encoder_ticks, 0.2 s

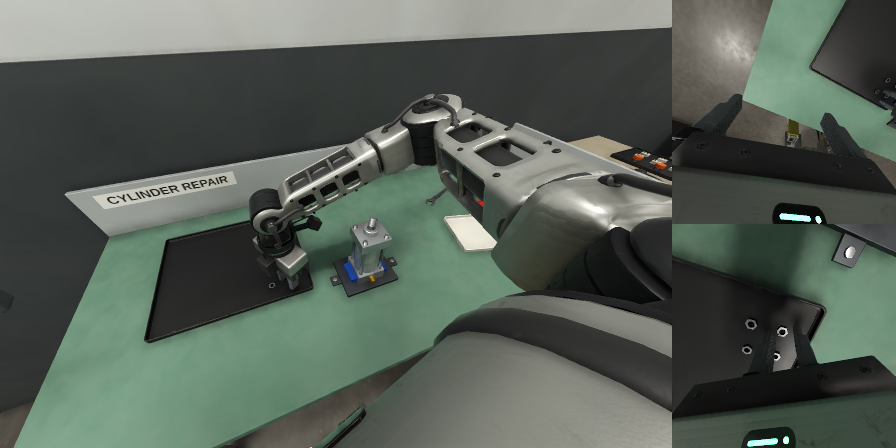R joints 87 30 -111 104 -98 69 -33, 402 -103 18, 0 0 -100, -95 -30 0, 26. L joints -31 133 36 111 123 -75 42, 395 257 253, 0 0 -100, 0 -100 0, 110. Torso joints 450. Base. Head -33 45. Camera 108 -44 476, 59 -39 -71, -54 -84 0
3041,2392,783,3227,936,2830,1678,26,1690,3561,2462,3316,3445,1196,2524,110,450,0,0,2048,1673,2559

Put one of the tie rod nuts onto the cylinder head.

3041,2392,783,3226,936,2830,1678,0,1690,3561,2462,3316,3445,1196,2524,110,450,0,0,2048,1674,2559
